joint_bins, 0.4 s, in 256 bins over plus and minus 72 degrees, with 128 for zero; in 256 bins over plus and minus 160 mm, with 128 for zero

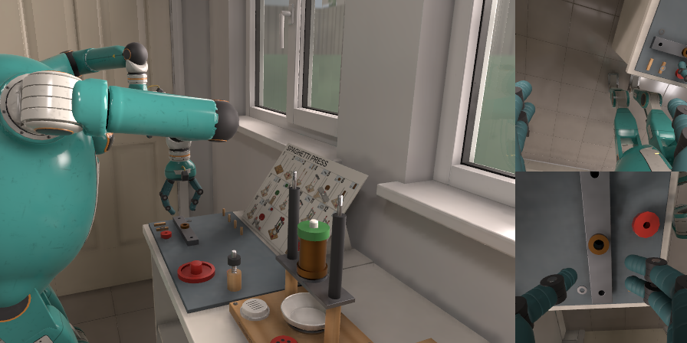R joints 89 29 -84 99 -100 79 101, 392 16 84, 0 0 -100, -98 20 0, 46, tips 0 -32 146, 12 31 147, -12 31 146. L joints 86 80 -56 127 -75 95 -22, 358 234 288, 0 0 -100, 0 -100 0, 126, tips 0 75 145, 12 -74 147, -12 -74 147. Torso joints 472. Base. Camera -101 -1084 521, 55 79 -27, 82 -57 1

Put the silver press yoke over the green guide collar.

122 127 125 124 123 123 125 94 128 128 128 128 128 128 128 128 128 128 128 128 128 128 128 128 255 128 128 128 128 128 128 128 128 128 128 128 128 128
